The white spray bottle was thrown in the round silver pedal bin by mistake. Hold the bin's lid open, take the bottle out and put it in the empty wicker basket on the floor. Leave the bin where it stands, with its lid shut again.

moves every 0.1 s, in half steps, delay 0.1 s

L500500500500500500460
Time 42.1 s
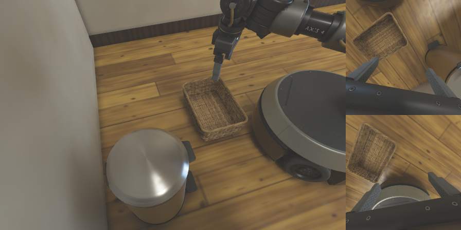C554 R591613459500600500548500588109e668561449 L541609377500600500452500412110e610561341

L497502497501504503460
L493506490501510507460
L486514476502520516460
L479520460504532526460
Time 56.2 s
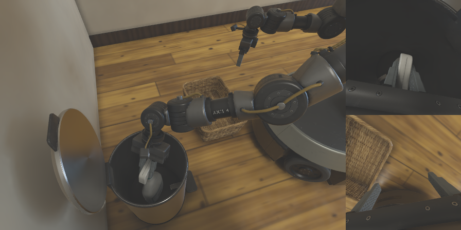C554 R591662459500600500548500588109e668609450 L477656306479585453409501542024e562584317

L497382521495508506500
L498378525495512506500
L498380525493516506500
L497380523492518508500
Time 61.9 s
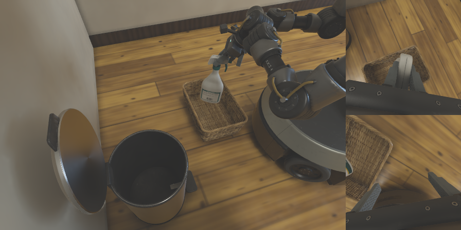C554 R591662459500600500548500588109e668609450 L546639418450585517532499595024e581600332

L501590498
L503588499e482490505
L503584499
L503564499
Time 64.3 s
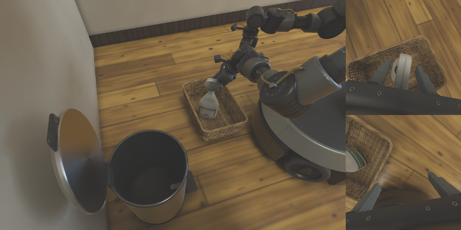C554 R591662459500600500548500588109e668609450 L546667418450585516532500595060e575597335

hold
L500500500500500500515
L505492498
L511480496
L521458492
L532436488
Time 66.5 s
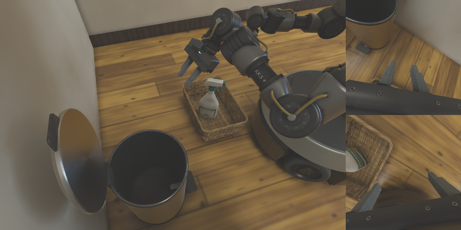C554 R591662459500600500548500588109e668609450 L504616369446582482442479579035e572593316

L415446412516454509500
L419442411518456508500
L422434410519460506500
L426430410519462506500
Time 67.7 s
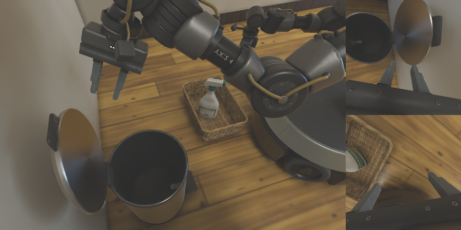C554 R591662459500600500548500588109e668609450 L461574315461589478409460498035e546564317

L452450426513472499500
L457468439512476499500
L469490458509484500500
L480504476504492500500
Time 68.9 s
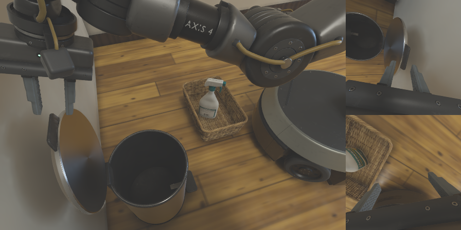C554 R591662459500600500548500588109e668609450 L450566299467592480411463475035e538547316

L484542491
L483550488e498498510
L489544491
L499528497
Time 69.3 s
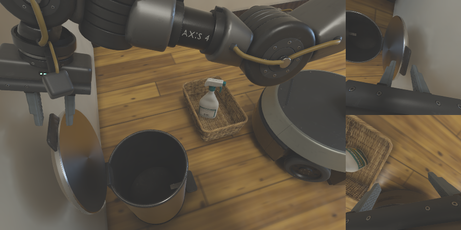C554 R591661459500600500548500588109e668609450 L447575297467592481410463475035e538547317

L522514505499498502500
L544508513
L563510517498500504500
L572514521500502504503
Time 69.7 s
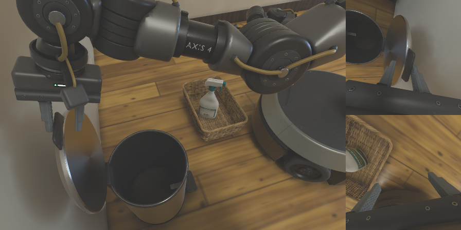C554 R591662459500600500548500588109e668609450 L452578299466592480411462474035e543558315

L577518523499502508500
L579522524499502513509
L581528525500502515500
L581534525499502517505
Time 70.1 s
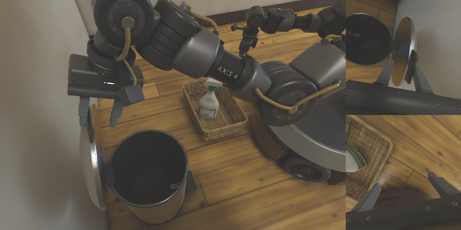C554 R591662459500600500548500588109e668609450 L468581303459589480414454476044e556577310

L577540523499502517500
L573546524499502517504
L569552522499502517500
L565558520497502516500e592550465
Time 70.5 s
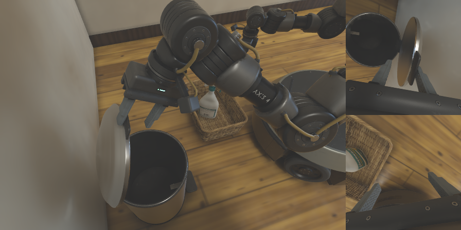C554 R591662459500600500548500588109e668609450 L483589308447582480421443478053e574591304

L562564519497502516500e594544465
L556568516499502517500e594538470
L552572517499502517500e596534477
L547572517499502517503
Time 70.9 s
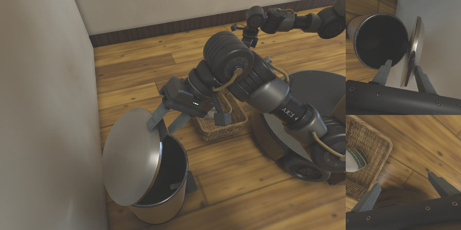C554 R591662459500600500548500588109e668609450 L495602311437575479428433480053e593599298

L544576515497504516500
L536578512497504516500
L531580509497502516500
L526582510498502514500e574522520
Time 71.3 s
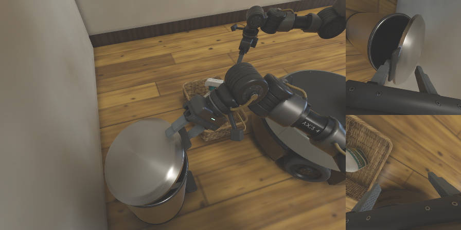C554 R591662459500600500548500588109e668609450 L503618314428566480436425482056e611604297

L519572506
L514560504500502504500
L508540501
L504528500499500502500
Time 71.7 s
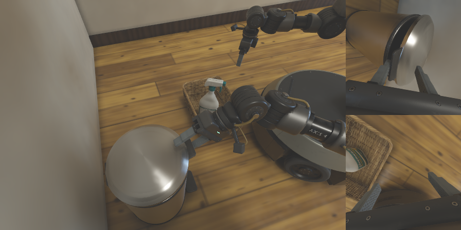C554 R591662459500600500548500588109e668609450 L507632315424562480440422483056e619606300

L502518501
L502516501
L502512501
L502510501
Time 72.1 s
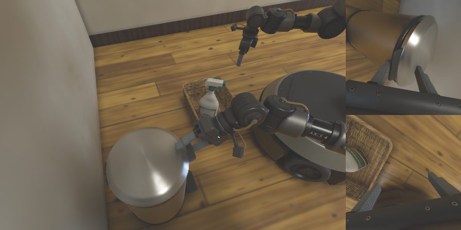C554 R591662459500600500548500588109e668609450 L507636315424561480441421483056e620606300

L502510501
L502508501
hold
hold
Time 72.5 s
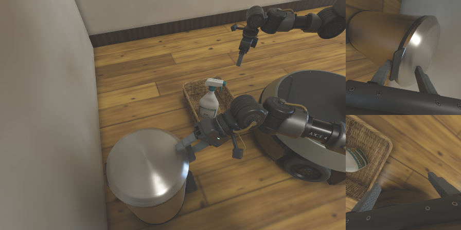C554 R591662459500600500548500588109e668609450 L508638315424562480441421483056e621606300

hold
L508494501
L518486504
L533474508
L544462513500500500540
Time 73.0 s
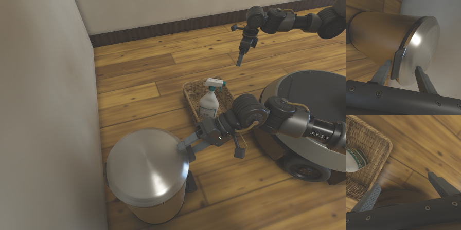C554 R591662459500600500548500588109e668609450 L510636316424562480441421483056e623606300

L554456516500500500540
L556454516500500500540
L553458515500500500540
L543466512500500500537
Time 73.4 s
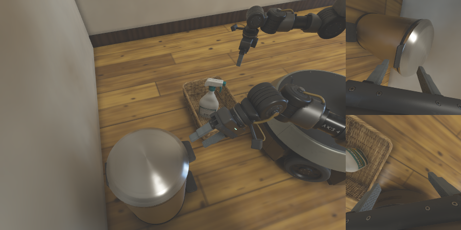C554 R591662459500600500548500588109e668609450 L521627319424562480441421483080e629607302

L529476509
L518486504
L508492501
hold
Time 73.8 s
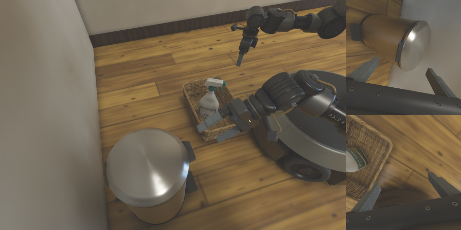C554 R591662459500600500548500588109e668609450 L527623320424562481441421483110e632608307

hold
hold
hold
hold
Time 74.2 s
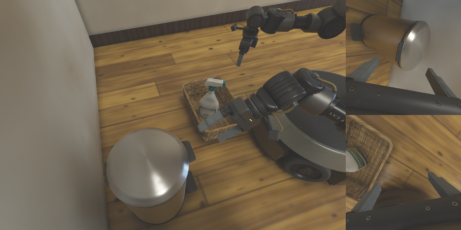C554 R591662459500600500548500588109e668609450 L527623320424562480441421483110e632609308

hold
hold
hold
hold
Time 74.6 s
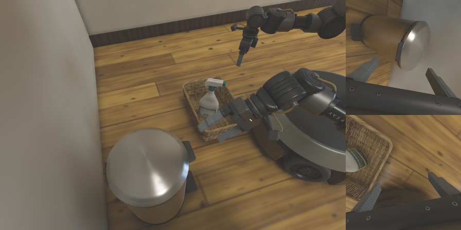C554 R591662459500600500548500588109e668609450 L527623320424562480441421483110e632609308

hold
hold
hold
hold
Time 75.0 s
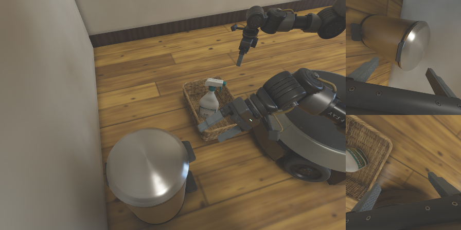C554 R591662459500600500548500588109e668609450 L527623320424562480441421483110e632609308

done
